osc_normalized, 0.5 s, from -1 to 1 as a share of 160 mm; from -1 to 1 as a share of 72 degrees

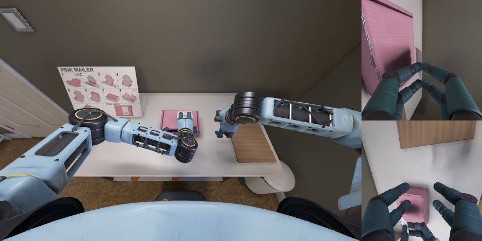R 409 -179 185, 34 -2 -94, -94 4 -34, 42, tips 18 -29 132, 19 29 131, -19 29 131, -19 -29 131. L 476 -20 157, 91 -1 -43, 42 -1 91, 0, tips 18 6 130, 19 -6 130, -19 -5 130, -19 6 130. Base. Head 0 55. Camera 125 -1 635, 57 0 -82, 0 -100 0

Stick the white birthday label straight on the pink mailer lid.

[0.000, 0.000, 0.000, 0.000, 0.000, 0.000, 0.26, 0.000, 0.000, 0.000, 0.000, 0.000, 0.000, 0.000, 0.000, 0.000, 0.000, 0.000, 0.000, 0.049, 0.017, -0.118, 0.000, 0.000, 0.000, 1.00, 0.000, 0.000, 0.000, 0.000, 0.000, 0.000, 0.000, 0.000, 0.000, 0.000, 0.000, 0.000, 0.000, 0.000, 0.000, 0.000, 0.000]
